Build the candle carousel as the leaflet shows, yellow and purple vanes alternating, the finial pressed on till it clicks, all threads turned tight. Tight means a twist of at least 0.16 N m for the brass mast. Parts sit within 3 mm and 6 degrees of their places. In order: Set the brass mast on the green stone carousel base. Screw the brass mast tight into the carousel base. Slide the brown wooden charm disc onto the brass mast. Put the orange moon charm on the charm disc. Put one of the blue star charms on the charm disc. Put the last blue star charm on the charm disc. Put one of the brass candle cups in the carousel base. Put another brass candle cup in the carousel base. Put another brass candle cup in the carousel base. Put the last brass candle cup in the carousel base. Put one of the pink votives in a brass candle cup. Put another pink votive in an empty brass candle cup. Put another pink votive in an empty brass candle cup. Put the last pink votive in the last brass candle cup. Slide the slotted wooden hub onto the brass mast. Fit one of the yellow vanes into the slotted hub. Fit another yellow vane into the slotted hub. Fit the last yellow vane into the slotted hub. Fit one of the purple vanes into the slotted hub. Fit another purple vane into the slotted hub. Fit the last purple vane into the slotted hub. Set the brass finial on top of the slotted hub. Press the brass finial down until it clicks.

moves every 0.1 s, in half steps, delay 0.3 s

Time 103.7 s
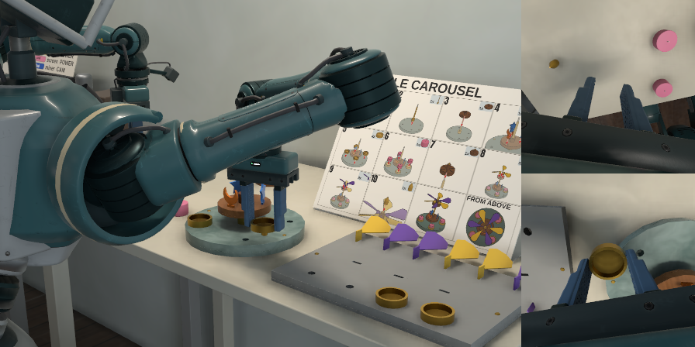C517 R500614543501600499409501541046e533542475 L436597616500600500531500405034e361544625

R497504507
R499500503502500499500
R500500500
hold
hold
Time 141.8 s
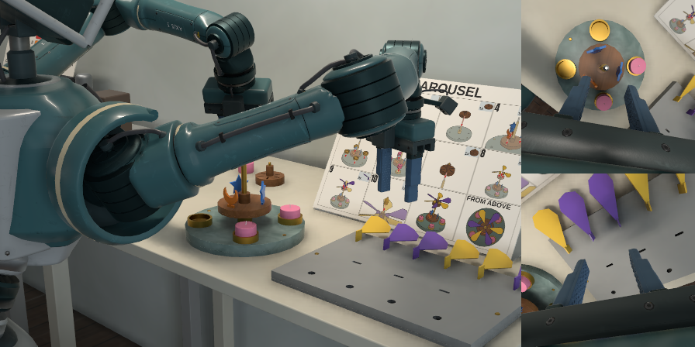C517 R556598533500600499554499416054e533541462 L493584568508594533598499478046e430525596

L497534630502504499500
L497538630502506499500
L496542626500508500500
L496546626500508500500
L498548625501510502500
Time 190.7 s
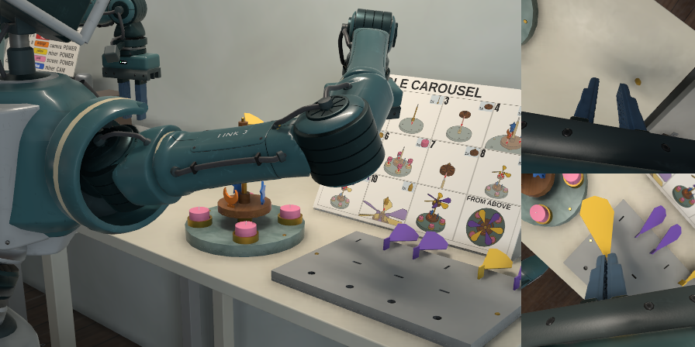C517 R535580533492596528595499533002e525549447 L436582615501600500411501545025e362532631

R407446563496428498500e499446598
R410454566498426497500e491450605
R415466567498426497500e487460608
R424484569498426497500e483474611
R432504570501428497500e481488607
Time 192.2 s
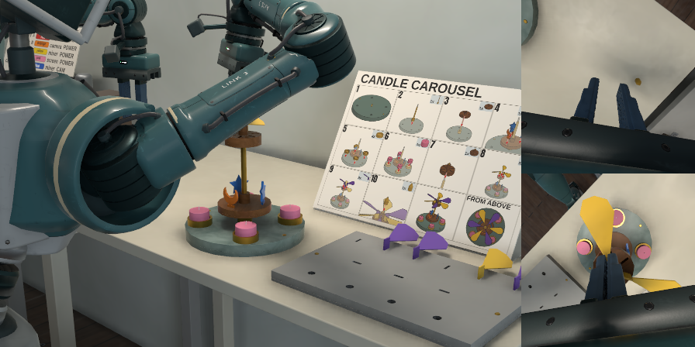C517 R487572569481598493467500595002e522533504 L436582615501600500411501545025e362532631

R495508503500510500500
R496508501
R497506499499502503500
R498504501499500506500
R500504500498500511500
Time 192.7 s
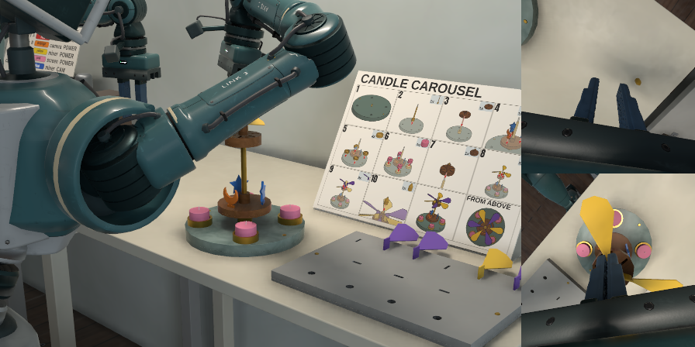C517 R486573569480598494473500596002e522533503 L436582615501600500411501545025e362532631

R503504501497500517500
R503506501495500521500
R503510501494500516500
R500500500500500500500
hold
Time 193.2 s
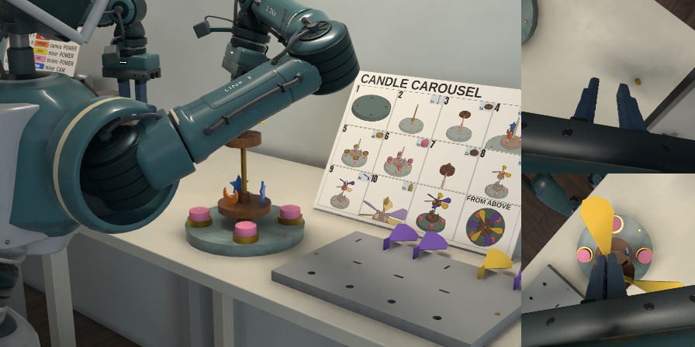C517 R486574570471595492473499596002e524536503 L436582615501600500411501545025e362532631

R500494500502500496500
hold
R500500500
hold
hold
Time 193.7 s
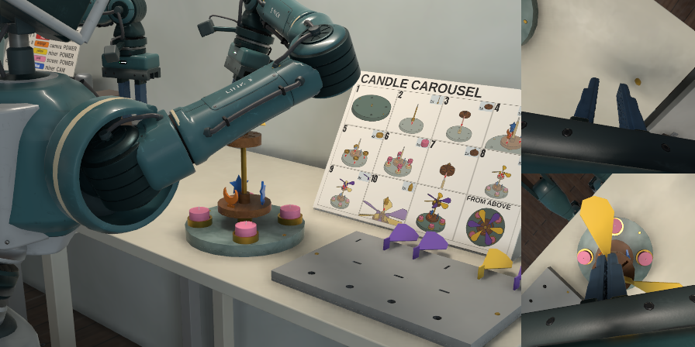C517 R486574570469595492473499596002e524537503 L436582615501600500411501545025e362532631

R500498500501500497500
R500496500501500494500
R498498501502502489500
R497500499503502483500
R497502499504500485500
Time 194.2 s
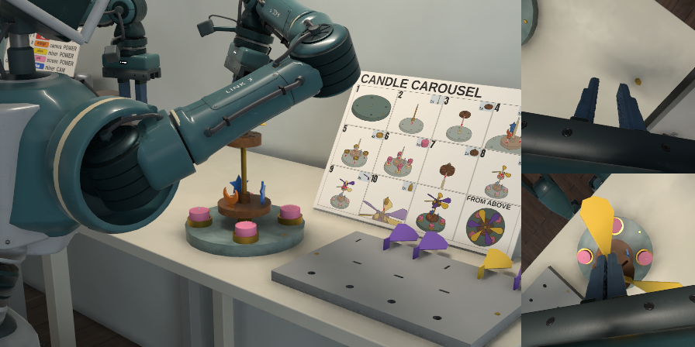C517 R486574570471595492473500596002e524537503 L436582615501600500411501545025e362532631

R497506499
R497506499499500503500
R497504499497500507500
R500502500496500512500
R503504501497500517500
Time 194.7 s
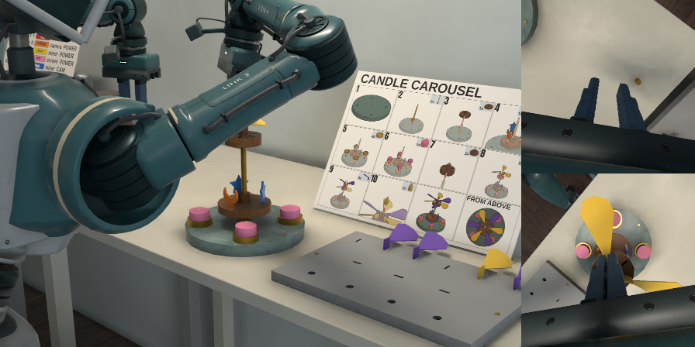C517 R486574570480598495474500596002e523534503 L436582615501600500411501545025e362532631

R503506501496500519500
R503506501496500515500
R503508501495500511500
R502510499498500508500
R502510499498500508500
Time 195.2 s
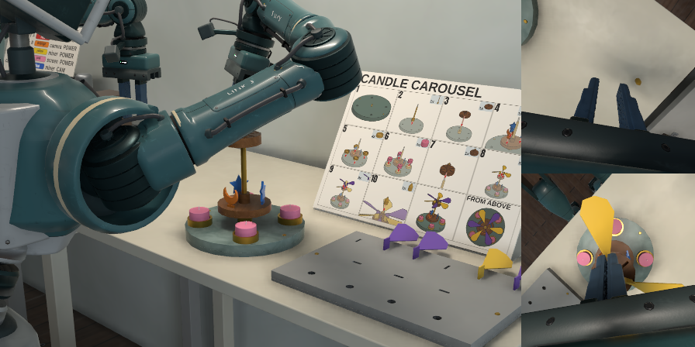C517 R486575570467594492474500597002e524538503 L436582615501600500411501545025e362532631

R502508499497500507500
hold
hold
R500500500500500500500
hold
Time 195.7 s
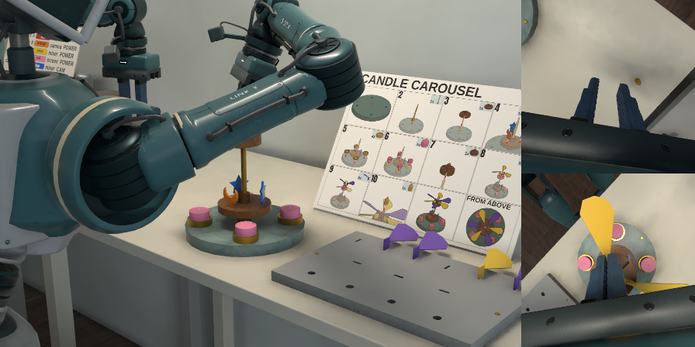C517 R487577570461591490474500597002e526541504 L436582615501600500411501545025e362532631

hold
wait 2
R500500500500500500510
R500500500500500500507
hold
hold
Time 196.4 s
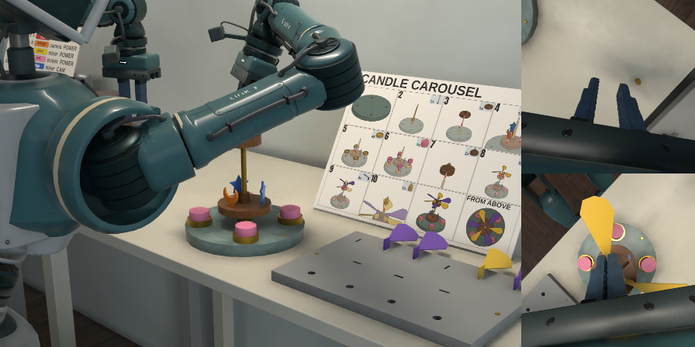C517 R487577570461591489474500597002e526542504 L436582615501600500411501545025e362532631

hold
hold
R500480500
R503460498500504500500
R519458489500528500500
R542470476499554498500
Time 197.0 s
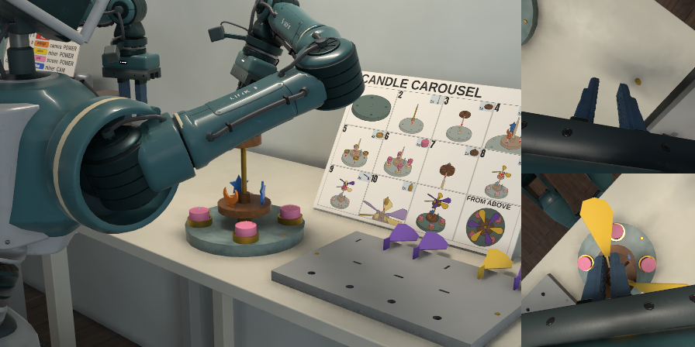C517 R487577570461591489474500597008e526542504 L436582615501600500411501545025e362532631

R570490460501570497500e519494403
R592508450501578497500e518506384
R605522441500580500500e513522377
R613530438500576500506e506530385
R613536438499574498500
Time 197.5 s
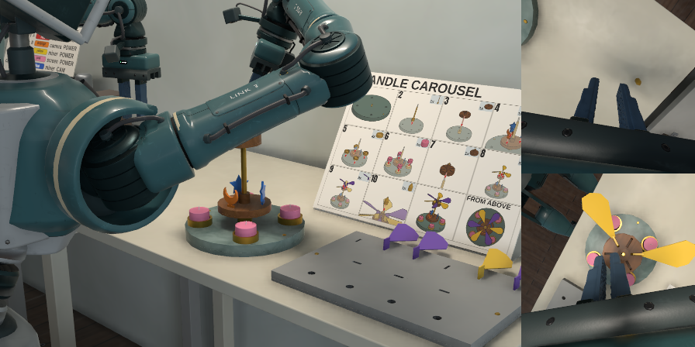C517 R495569565461592503508500600008e528538491 L436582615501600500411501545025e362532631

R611540436499572498500
R613546435499570498500
R613548435499568498500
R610550435497568499500
R610550435497570499500e482524449
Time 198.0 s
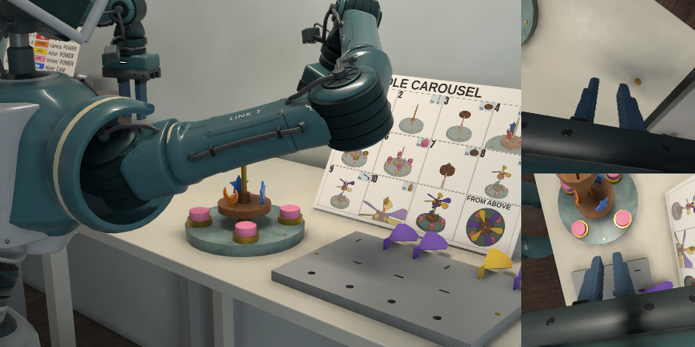C517 R525578549473592528572500570014e529547461 L436582615501600500411501545025e362532631

R610554435497570499500
R609554436499570498500
R608560434499570498500
R606564435497572499500
R599570440497574499500
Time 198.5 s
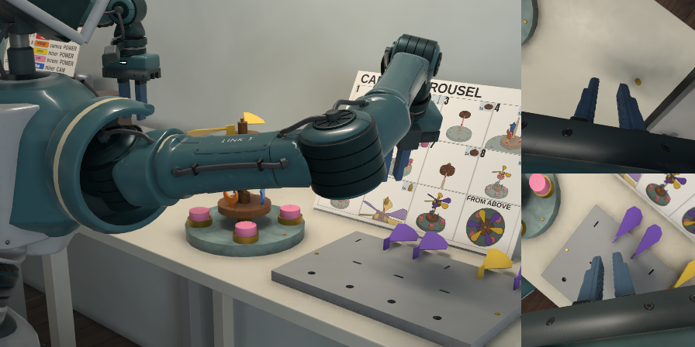C517 R555591531495593537599500512014e525555445 L436582615501600500411501545025e362532631

R585570447499570498500
R557558463499556498500
R531540481500540500500
R511520495500522500500
hold
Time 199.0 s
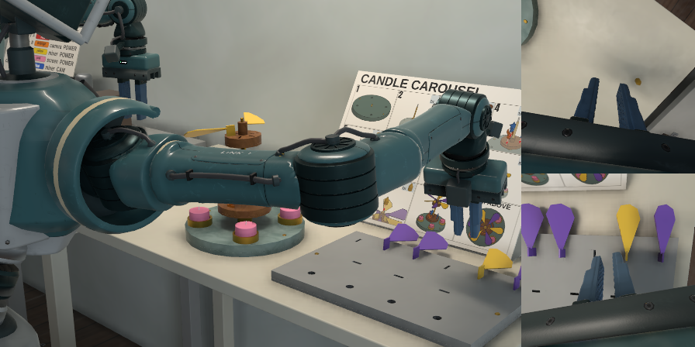C517 R582609515519593531585500448014e523561440 L436582615501600500411501545025e362532631

hold
hold
hold
R501512502
R501524502e502498503
R500526500e502498503
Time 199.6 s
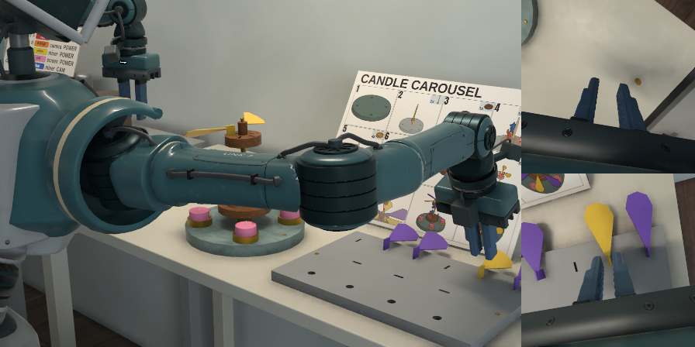C517 R586614512525593527574500432014e523562441 L436582615501600500411501545025e362532631

R498520501
R498514501
R500508500
R500504500
hold
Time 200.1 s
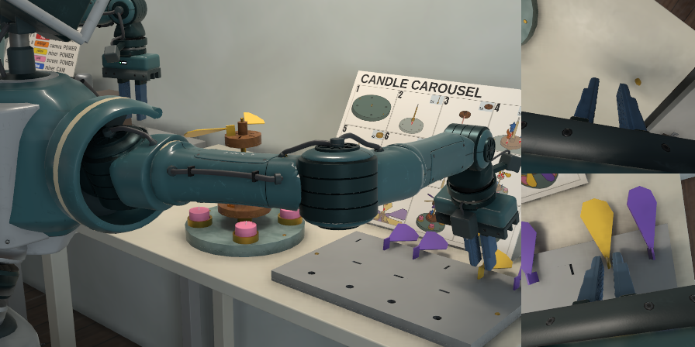C517 R586619512525593527574500432014e523562441 L436582615501600500411501545025e362532631

R500500500500500500486
hold
hold
hold
hold
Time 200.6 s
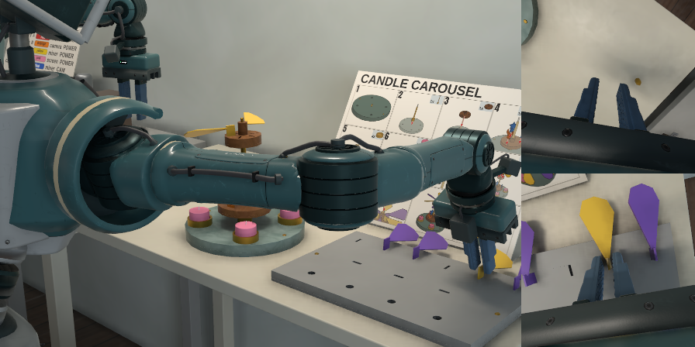C517 R586620512525593527574500433010e524563441 L436582615501600500411501545025e362532631

hold
R500480500
R498458501500502500500
R488438508498512501500
R474436515497526502500
